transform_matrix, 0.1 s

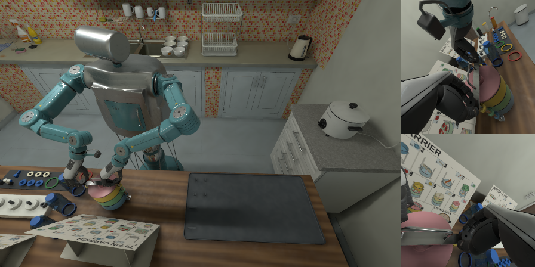R 483 -81 212, -1 0 -100, 92 -39 -1, 21, tips 15 29 125, 21 65 126, 4 65 125. L 450 71 212, -1 0 -100, -69 72 0, 22, tips 15 -28 125, 21 -65 125, 4 -64 125. Base. Camera 773 548 991, -66 -13 -74, -19 98 0
right matrix: 0.388 0.922 -0.008 0.483 0.922 -0.388 0.003 -0.081 0.000 -0.008 -1.000 0.212; gripper: 0.021; thumb: 0.015 0.029 0.125; index: 0.021 0.065 0.126; middle: 0.004 0.065 0.125
left matrix: -0.724 -0.690 -0.006 0.450 -0.690 0.724 -0.004 0.071 0.007 0.001 -1.000 0.212; gripper: 0.022; thumb: 0.015 -0.028 0.125; index: 0.021 -0.065 0.125; middle: 0.004 -0.064 0.125
base: 0.000 0.000 0.000

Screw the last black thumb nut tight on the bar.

right matrix: 0.187 0.982 -0.008 0.481 0.982 -0.187 0.001 -0.080 0.000 -0.008 -1.000 0.212; gripper: 0.024; thumb: 0.015 0.028 0.125; index: 0.021 0.067 0.126; middle: 0.004 0.067 0.125
left matrix: -0.564 -0.825 -0.010 0.447 -0.825 0.564 0.001 0.071 0.005 0.009 -1.000 0.212; gripper: 0.025; thumb: 0.015 -0.027 0.125; index: 0.021 -0.068 0.125; middle: 0.004 -0.067 0.125
